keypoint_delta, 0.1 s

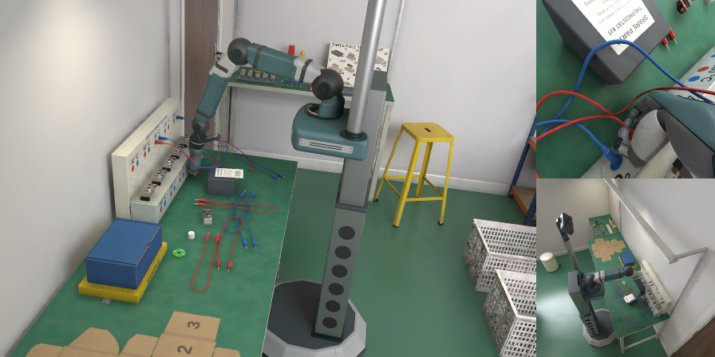R -240 995 1910, -16 74 65, -10 64 -76, 0, tips 19 36 104, 20 51 107, 7 44 71. Base. Camera 1824, 4 47 88, 100 -8 0

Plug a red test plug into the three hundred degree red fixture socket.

R492497503499497504497502497t501515492i504484490m500500497 B500500500
